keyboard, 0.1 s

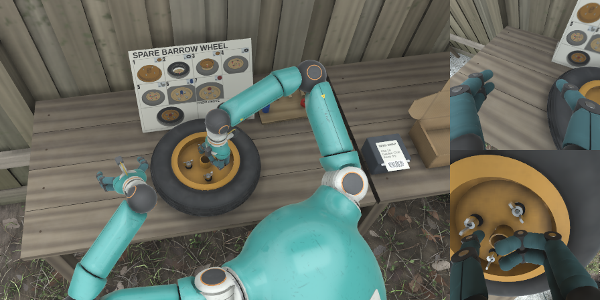R -12 1158 697, -1 100 0, 69 1 -72, 38, tips 0 -77 143, 12 -21 97, -12 -22 98. L -291 1046 613, -43 58 69, 85 1 52, 105, tips 0 62 145, 12 -60 147, -12 -60 147. Base. Camera 1246, 1 84 55, 100 -1 0

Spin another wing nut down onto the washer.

R> a6 f1 w8
